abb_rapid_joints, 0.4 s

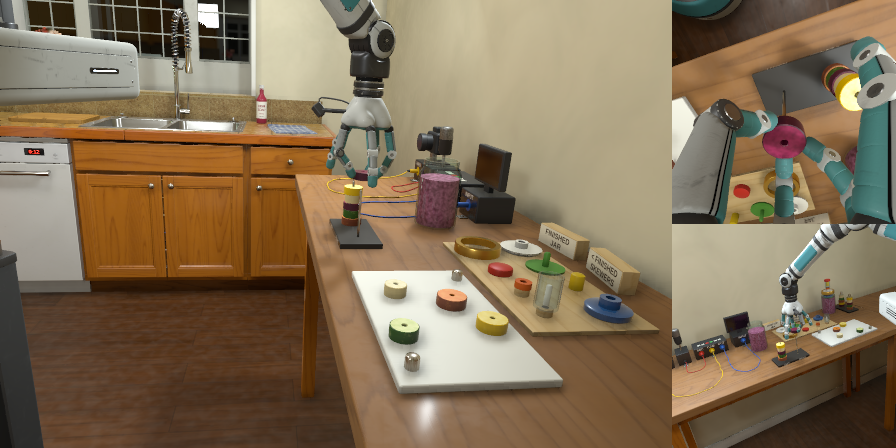R joints -52 56 74 0 50 12, 461 512 153, 0 0 -100, 77 64 0, 34, tips 0 -23 145, 90 -29 145, 14 21 146, -15 21 146, -90 -29 145. Torso joints 888. Camera 624 -451 341, -21 93 -30, 97 23 5
MoveAbsJ [-51.8,56.1,74.4,0.3,49.5,11.8], vmax, fine, tool0;
g_MoveTo 34.4;
Set_thumb [0.0,-23.5,145.0];
Set_index [90.0,-29.0,144.6];
Set_middle [14.3,21.4,145.9];
Set_ring [-15.4,21.4,145.8];
Set_little [-89.9,-29.3,144.6];
Set_torso [888.3];

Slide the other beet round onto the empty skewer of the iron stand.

MoveAbsJ [-51.9,57.9,73.9,0.3,48.2,11.9], vmax, fine, tool0;
g_MoveTo 19.7;
Set_thumb [0.0,7.5,123.0];
Set_index [90.0,-28.9,144.7];
Set_middle [-3.4,-5.4,125.9];
Set_ring [3.9,-4.9,125.6];
Set_little [-89.6,-29.1,144.8];
